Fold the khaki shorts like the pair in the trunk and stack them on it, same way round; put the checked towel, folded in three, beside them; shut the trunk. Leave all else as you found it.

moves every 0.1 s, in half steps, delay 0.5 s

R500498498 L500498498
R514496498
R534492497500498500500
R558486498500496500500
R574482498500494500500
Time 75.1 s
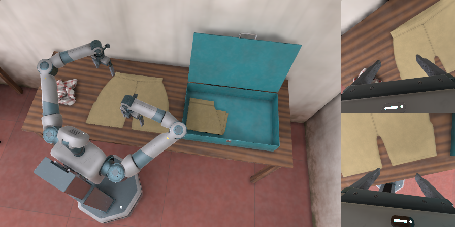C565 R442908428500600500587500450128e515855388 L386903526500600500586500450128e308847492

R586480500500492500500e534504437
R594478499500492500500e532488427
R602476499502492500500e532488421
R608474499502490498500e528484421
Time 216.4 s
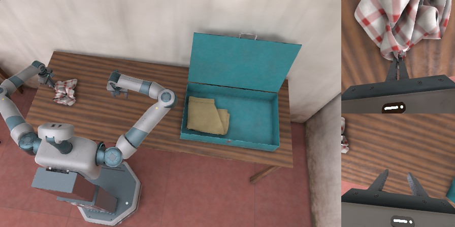C565 R420890464494599511600506495070e501818419 L271950522500600500479500402007e239857447

L508458494500500496500
L508460494500498496500
L508462494498498496500
L508464494498498496500e502482504
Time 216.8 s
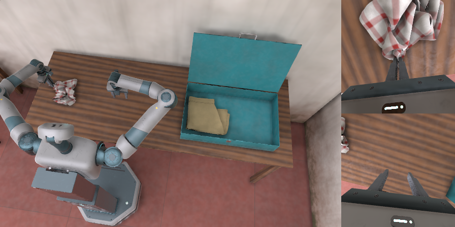C565 R420890464494599511600506495070e501817419 L272945522503600499479500402006e237855446

L506468496
L506472496
L504482496500500498500
hold
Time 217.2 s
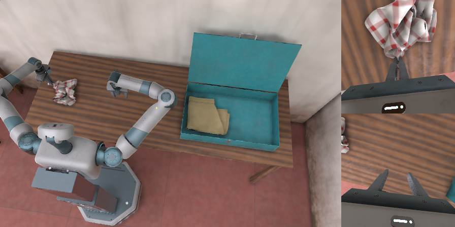C565 R420890464494599511600506495070e501817419 L273939521505600499480500402006e236853445

hold
hold
R502496498504498502500 L506474492500498496500
R504490498506494502500 L508450486500496490500
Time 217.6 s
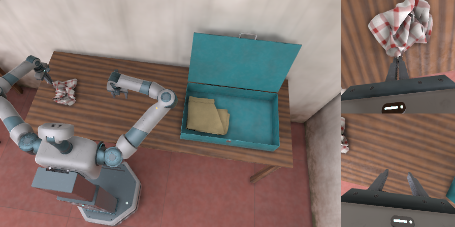C565 R420890464494599511600506495070e501818419 L274934521506600499480500402006e236851444

R506486496508492504500 L512428482500494486500
R506482496510492504500 L511424478498492484500
R508482498510490506500 L515422480498492484500
R508482500512490506500 L517426480498492484500
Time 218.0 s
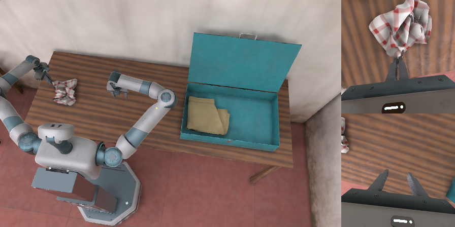C565 R420890464494599511600507495070e501818419 L274934520507600499480500402006e235851444

R508480498512488506500 L520424481498492484500
R508478498512488506497 L521426479498492484500e488478484
R508476498512488506500 L521424477498494484500
R508476498514488508500 L523426477500494484500
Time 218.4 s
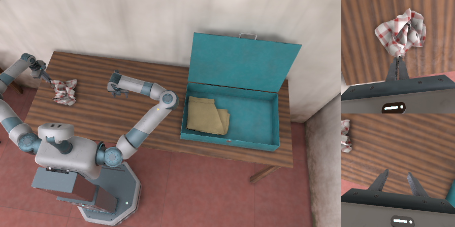C565 R421887464491598516600509500070e504818416 L276922517516599499484501401006e232848440

R508476496514486508500 L525426479500494484500
R508474498516486508500 L525426479498492484500
R510472498516486508500 L527426479498492484500
R510472498516486508500 L529428479498492484500
